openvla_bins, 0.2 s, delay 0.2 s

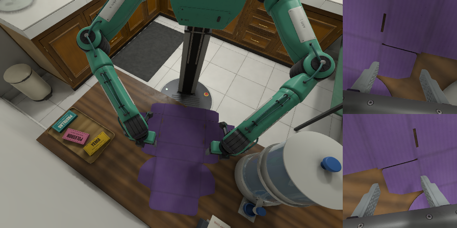R -120 143 780, 6 47 88, 98 16 -15, 73. L 212 190 762, -11 44 89, 99 12 6, 73. Base. Camera 806, 3 -46 -89

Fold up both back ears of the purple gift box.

128 132 136 128 128 128 168 128 132 136 128 128 128 169 128 128 128
